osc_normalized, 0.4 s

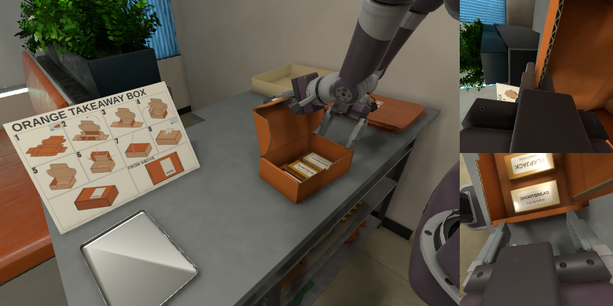R 479 -203 80, 0 50 -87, 100 -1 -1, 94. L 588 -70 218, 92 0 -40, -40 0 -92, 9. Base. Camera 90 427 498, 71 -43 -56, -55 -83 -7

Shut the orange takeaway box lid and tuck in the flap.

[0.000, 0.004, -0.001, 0.003, -0.008, 0.012, -1.00, 0.131, -0.003, -0.100, 0.001, -0.173, 0.012, 0.05, 0.000, 0.000, 0.000]
